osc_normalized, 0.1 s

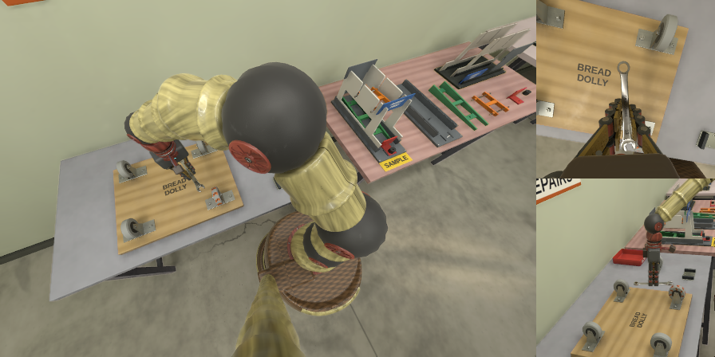R 434 381 172, 5 -1 -100, 35 -94 3, 13. Camera 34 178 805, 40 -13 -91, -29 -96 0

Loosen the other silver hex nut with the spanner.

[-0.028, 0.100, -0.086, -0.001, -0.002, 0.131, 1.00]
